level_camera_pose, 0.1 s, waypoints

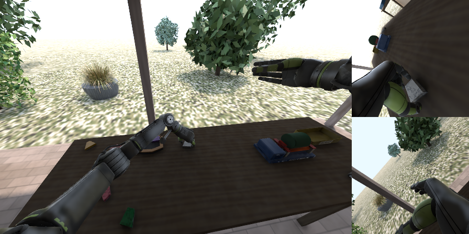R 259 87 396, -85 15 51, 52 8 85, 96, tips 15 -12 123, 21 106 124, 4 106 125, -13 107 122, -28 104 102. L 70 544 488, 14 94 32, -92 1 38, 40, tips 15 -9 124, 15 -85 125, 7 -44 74, -10 -40 66, -21 -39 60. Base. Camera 567, 0 58 82, 100 0 0
R565522349415515551552508585096t500500500i500500500m500500500r500500500l500500500 L517636372514594532408501538040t500500500i500500500m500500500r500500500l500500500 B500500500

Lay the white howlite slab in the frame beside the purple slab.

L518637372514594532408500538039t500497500i500503500m500500499l500500499 B499500500
